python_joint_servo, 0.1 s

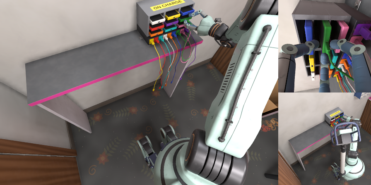R joints 50 37 97 111 70 67, 550 -365 957, 97 18 -18, -24 42 -88, 26, tips 0 -21 146, 18 11 147, -18 10 147. Torso joints 158. Base. Head -25 62. Camera 40 183 1389, 43 -20 -88, -42 -91 0
arm.servo_j([0.881, 0.644, 1.685, 1.943, 1.217, 1.178])
arm.gripper.move(0.026)
arm.move_thumb(0.000, -0.021, 0.146)
arm.move_index(0.018, 0.011, 0.147)
arm.move_middle(-0.018, 0.010, 0.147)
torso.move(0.158)
base.move(0.000, 0.000, 0.000)
head.move(-0.436, 1.081)

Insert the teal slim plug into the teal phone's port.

arm.servo_j([0.923, 0.593, 1.765, 1.911, 1.241, 1.147])
arm.move_index(0.018, 0.012, 0.147)
head.move(-0.434, 1.079)
